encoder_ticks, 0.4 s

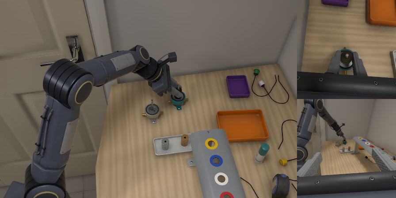R joints 4 6 3 103 65 86 62, 380 -66 313, -5 99 -9, 98 6 17, 110. L joints 31 15 -44 92 53 45 94, 337 658 70, 59 20 -78, 32 -95 0, 24. Torso joints 385. Base. Camera 469 -49 999, -19 56 -81, 96 29 -3
2092,2115,2079,3223,2784,3022,2754,110,2403,2216,1543,3090,2646,2563,3112,24,385,0,0,2048

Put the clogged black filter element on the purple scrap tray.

2092,2115,2078,3223,2784,3023,2754,110,2365,2181,1523,3060,2573,2590,3190,0,385,0,0,2048
